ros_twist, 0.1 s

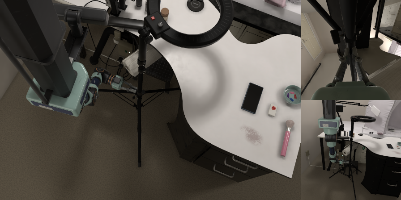R 316 -193 446, -15 -99 1, 99 -15 5, 6. Base. Camera -360 -362 2230, 34 3 -94, 25 -97 6

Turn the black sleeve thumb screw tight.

twist: {linear: {x: 0.000, y: 0.000, z: 0.000}, angular: {x: 0.00, y: 0.00, z: 0.00}}
gripper: {position: 0.000}
cmd_vel: {linear: {x: 0.000, y: 0.000}, angular: {z: 0.00}}
